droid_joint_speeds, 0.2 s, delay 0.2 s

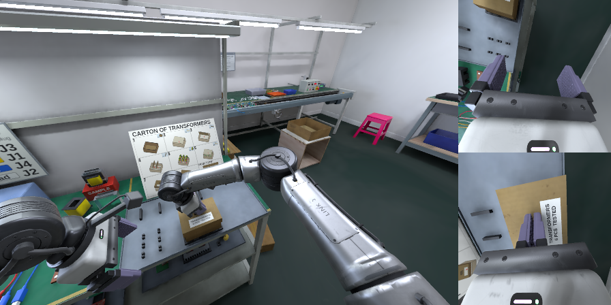R joints 96 31 -107 84 -91 102 161, 569 -236 101, -15 -40 -90, -95 32 2, 3. L joints 90 23 -71 100 -79 85 -26, 485 -10 253, -4 -41 -91, -97 24 -6, 94. Torso joints 381. Base. Camera 225 -61 609, 61 -57 -55, -69 -73 0

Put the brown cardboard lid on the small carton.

[0.00, 0.00, 0.00, 0.00, 0.00, 0.00, 0.00, 1.00, 0.00, 0.00, 0.00, 0.00, 0.00, 0.00, 0.00, 0.00, 0.000, 0.000, 0.000, 0.00]
